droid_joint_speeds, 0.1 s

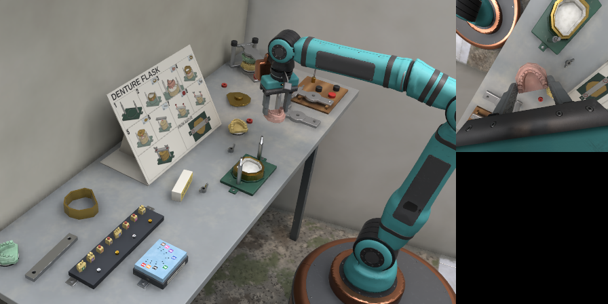R joints -18 -16 109 -1 86 40, 473 134 160, 1 -1 -100, 38 93 -1, 61. Camera -508 1388 1142, 55 -59 -59, -69 -72 8

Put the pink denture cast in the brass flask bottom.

[-0.38, 0.02, -0.03, -0.02, -0.01, -0.36, 0.54]
